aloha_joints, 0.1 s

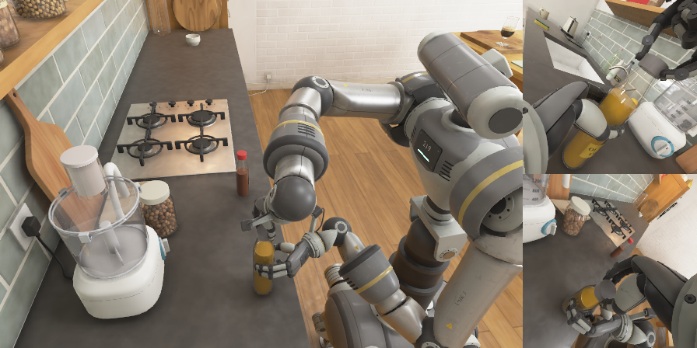R joints 112 -9 -102 70 94 -116 154, 526 82 226, 1 0 -100, 17 -99 0, 25, tips 5 20 104, 21 57 105, 5 58 105, -9 36 47, -18 35 43. L joints 20 19 -51 121 -55 -85 150, 531 76 124, 95 -27 -17, -27 -96 -1, 37, tips 13 -15 105, 20 -66 106, 6 -64 107, -9 -37 47, -18 -35 43. Torso joints 285. Camera 605 566 772, -11 -77 -62, -99 14 1
[0.351, 0.325, -0.891, 2.104, -0.962, -1.488, 2.613, 0.46, 0.013, -0.015, 0.105, 0.020, -0.066, 0.106, 0.006, -0.064, 0.107, -0.009, -0.037, 0.047, -0.018, -0.035, 0.043, 1.948, -0.158, -1.787, 1.221, 1.640, -2.019, 2.680, 0.31, 0.005, 0.020, 0.104, 0.021, 0.057, 0.105, 0.005, 0.058, 0.105, -0.009, 0.036, 0.047, -0.018, 0.035, 0.043, 0.285]

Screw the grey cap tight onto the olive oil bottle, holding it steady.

[0.352, 0.314, -0.891, 2.095, -0.975, -1.500, 2.618, 0.27, 0.015, -0.041, 0.097, 0.019, -0.062, 0.106, 0.005, -0.045, 0.099, -0.009, -0.036, 0.047, -0.018, -0.035, 0.043, 1.947, -0.156, -1.784, 1.220, 1.642, -2.018, 2.687, 0.13, 0.021, 0.045, 0.095, 0.018, 0.045, 0.102, 0.004, 0.046, 0.100, -0.009, 0.036, 0.047, -0.018, 0.035, 0.043, 0.285]
